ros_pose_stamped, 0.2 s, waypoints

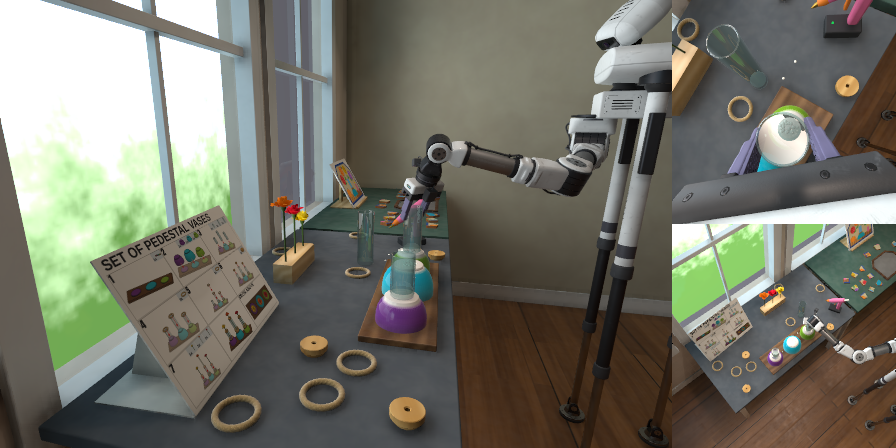R 715 442 976, 35 -25 -90, -59 -81 0, 55. Base. Camera 411 1588 1255, 43 -87 -26, -90 -44 0
pose: {position: {x: 0.7150, y: 0.4417, z: 0.9759}, orientation: {x: 0.928, y: -0.301, z: 0.209, w: 0.065}}
gripper: {position: 0.0548}
base: {forward: 0.0000, left: 0.0000, turn_left: 0.000}

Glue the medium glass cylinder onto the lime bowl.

pose: {position: {x: 0.7146, y: 0.4414, z: 0.9809}, orientation: {x: 0.928, y: -0.301, z: 0.208, w: 0.064}}
gripper: {position: 0.0448}
